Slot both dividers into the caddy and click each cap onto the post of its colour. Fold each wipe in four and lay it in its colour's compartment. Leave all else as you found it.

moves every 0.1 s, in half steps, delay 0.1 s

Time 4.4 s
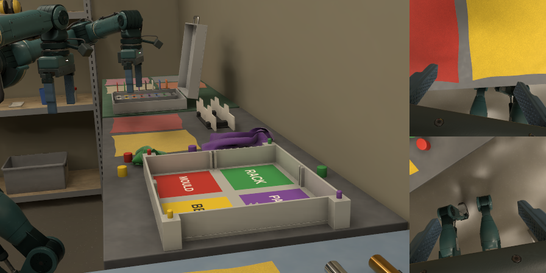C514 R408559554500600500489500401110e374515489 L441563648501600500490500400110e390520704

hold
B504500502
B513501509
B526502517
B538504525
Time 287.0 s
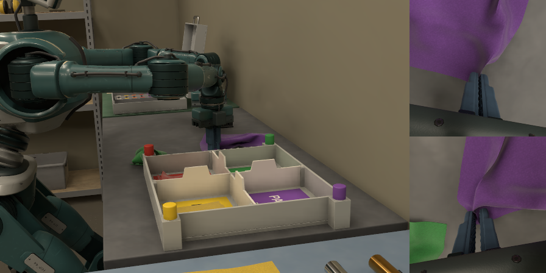C514 R502602589500600500586500551008e478538519 L500597637500600500400500495002e443540686

R499510498500500500495
R499508498
R499508498
hold
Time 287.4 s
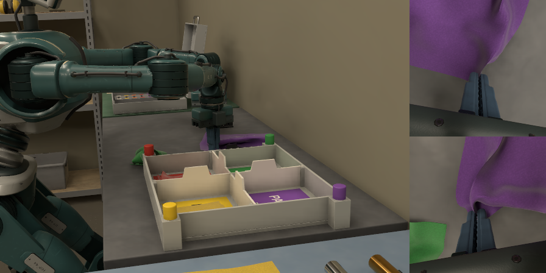C514 R502602589500600500586500551002e478538519 L500597637500600500400500495002e443540686

hold
hold
R500496500 L501488502
R502482499 L500476504
R504458502 L499460505
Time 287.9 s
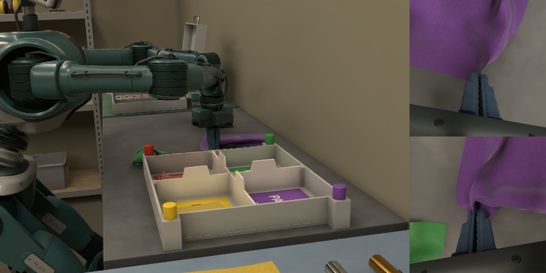C514 R502601589500600500586500551002e478537519 L500595637500600500400500495002e443539686

R502444503e499468503 L498448508e499468505
R503440505e500462507 L498444513
R504440507 L499446517500498500500
R506442510500504500500 L498448520500496500500
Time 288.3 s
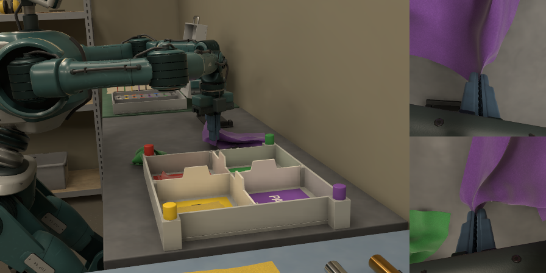C514 R503590590500600500586500551002e478530520 L500584639500600500400500495002e442533687

R507442512500510500500 L499448522500494500500
R507444515500512500500 L500448523500494500500
R508444516500514500500 L498450524501494502500
R509444518498514501500 L499448526501494502500
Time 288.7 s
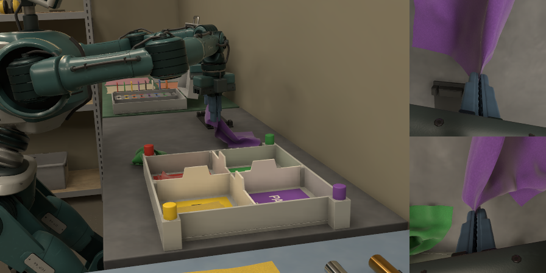C514 R505577593500600500589500545002e478525524 L500573644500600500400500491002e440528689

R509446518500514500500 L499448526500494500500
R508446516500514500500 L498448524
R509444515500516500500e492466526 L498450524502496499500
R509444515500516500500 L499450526502494499500
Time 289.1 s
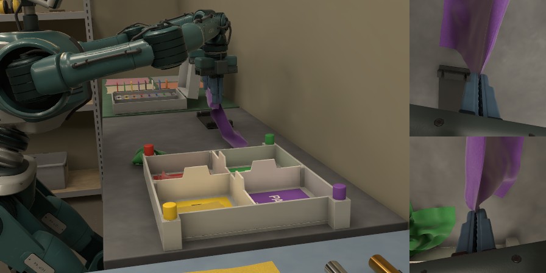C514 R506565597500600500594500535002e477519530 L499562649500600499401500487002e438524690

R509444515498514501500 L499450529501494502500e489468502
R509444515498514501500 L499450529501494502500e488460500
R510448513500514500500 L498450527502494499500e487460501
R508458509500512500500 L499460522502494499500e487460498
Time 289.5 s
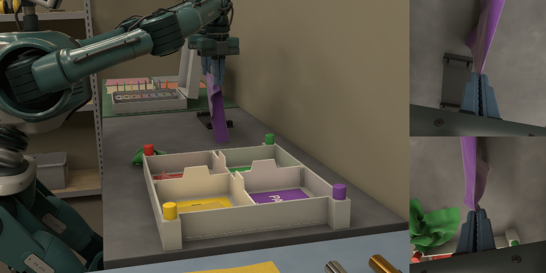C514 R508552601500600500597500524002e474512537 L499551654500600499401500483002e436516690

R507470508497510499500 L500472519e489466497
R505486501 L500486512
L500496507
R503500493
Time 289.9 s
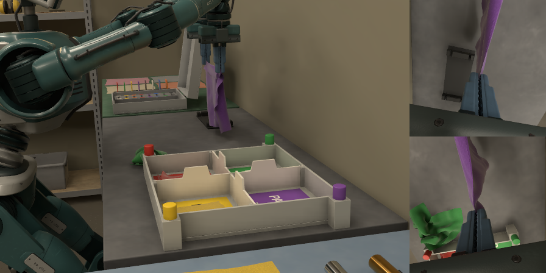C514 R509547603500600500598500519002e473510540 L499545657500600499402500482002e434512690

hold
hold
hold
hold
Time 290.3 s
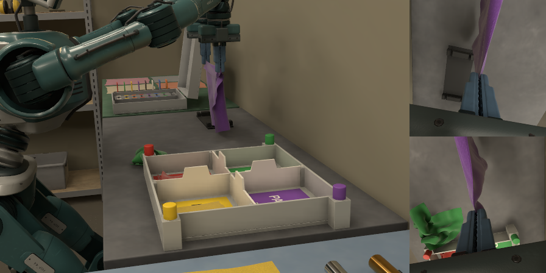C514 R509546603500600500598500519002e473510540 L499545657500600499402500482002e434512690

hold
hold
hold
hold
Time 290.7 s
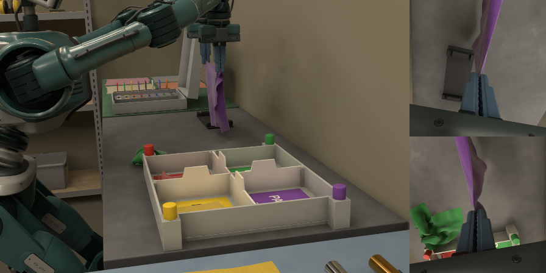C514 R509546603500600500598500519002e473510540 L499545657500600499402500482002e434512690

hold
hold
hold
hold
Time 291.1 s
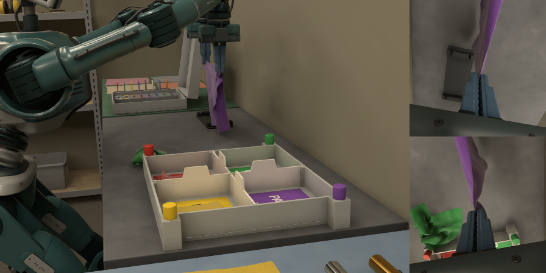C514 R509546603500600500598500519002e473510540 L499545657500600499402500482002e434512690

R501514495 L498514504
R500526496 L497526502
R495540496 L491540501
R487546494500500500500 L485546498
